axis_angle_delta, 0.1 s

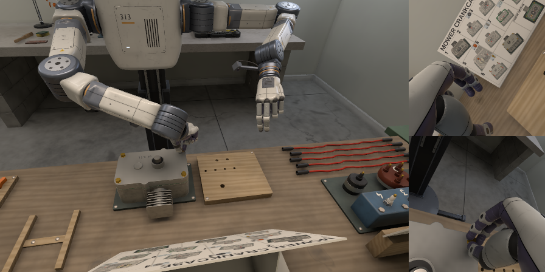R 462 102 116, -5 2 -100, -94 35 5, 0, tips 16 40 123, 24 54 125, 6 55 124, -10 40 62, -21 40 56. L 490 361 217, 32 10 -94, -86 44 -25, 50, tips 15 -15 124, 24 -79 126, 6 -79 125, -10 -40 66, -21 -39 60. Base. Camera 991 80 604, -76 14 -63, 16 99 3

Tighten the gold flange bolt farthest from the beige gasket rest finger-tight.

right position: -0.1 0.0 -0.5; rotation: 0.00 0.00 -1.00 14.0; thumb: 0.0 0.2 0.0; index: -0.1 -0.1 0.0; middle: 0.0 -0.1 -0.1; ring: 0.0 0.0 -0.3; little: 0.0 0.0 -0.1
left position: 0.0 0.0 0.0; gripper: 5.0; thumb: 0.0 0.0 0.0; index: 0.0 0.0 0.0; middle: 0.0 -0.1 0.0; ring: 0.0 0.0 -0.1; little: 0.0 0.0 0.0
base: 0.0 0.0 0.0
